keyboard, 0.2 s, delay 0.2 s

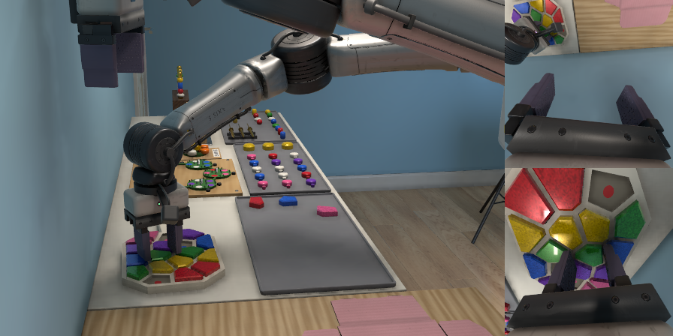R -157 462 1008, 1 100 -1, -86 0 -50, 43. L -170 134 819, 0 100 0, -14 0 -99, 94. Base. Camera 1345, 0 31 95, 100 0 0

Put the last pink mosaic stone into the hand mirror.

R> d24 r7 w17 e2 z2
